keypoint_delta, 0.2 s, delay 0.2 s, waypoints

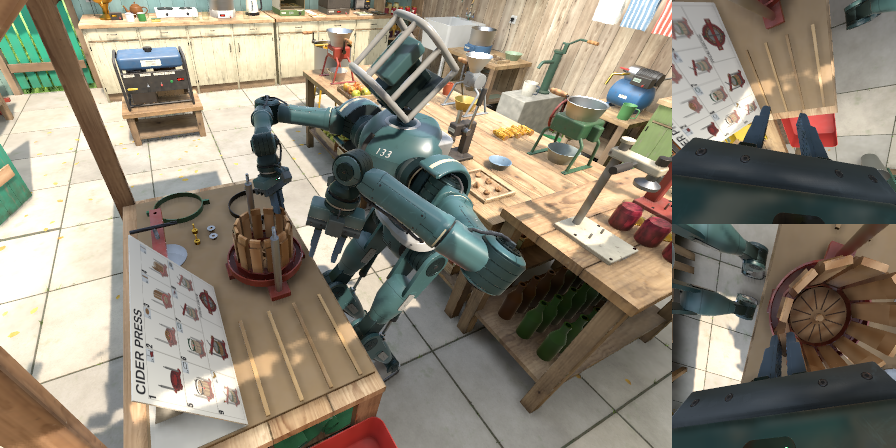R -146 657 858, 16 98 -11, -57 0 -82, 9. L -3 529 538, -24 97 -11, 97 23 -9, 38. Base. Camera 846, 3 64 77, 100 -5 0

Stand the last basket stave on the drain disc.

R501506500493500493503500507 L500500499501501501501501501 B500500500
